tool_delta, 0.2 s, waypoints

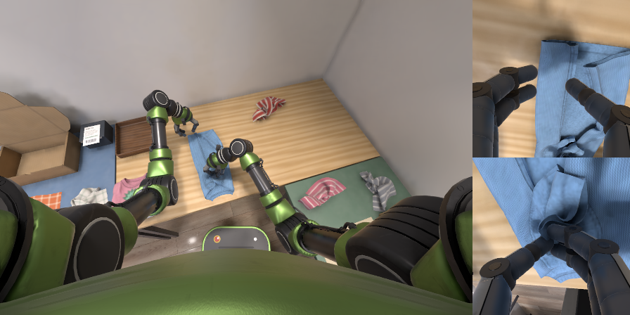R -111 784 312, -29 95 -11, 95 30 7, 0, tips 0 -6 145, 12 4 147, -12 5 147. L -241 739 523, 0 100 0, 94 0 34, 30, tips 0 24 145, 12 -23 147, -12 -23 146. Base. Head 0 63. Camera 829, 0 89 45, 100 0 0

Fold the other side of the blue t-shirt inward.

R500501498500500500500t500530480i500476486m500475486 L500500500500500501501t500500500i500499500m500500500 B500500500 E502500
